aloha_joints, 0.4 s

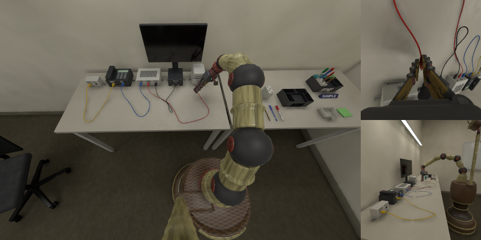R joints 9 28 40 54 31 68 -43, 716 32 71, -4 49 -87, -33 81 48, 8. Torso joints 79. Base. Camera 45 189 802, 48 -2 -88, -3 -100 0
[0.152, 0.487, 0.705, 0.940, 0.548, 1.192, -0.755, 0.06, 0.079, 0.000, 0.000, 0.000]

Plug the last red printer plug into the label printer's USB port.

[0.308, 0.667, 0.673, 0.867, 0.878, 1.407, -0.780, 0.00, 0.079, 0.000, 0.000, 0.000]
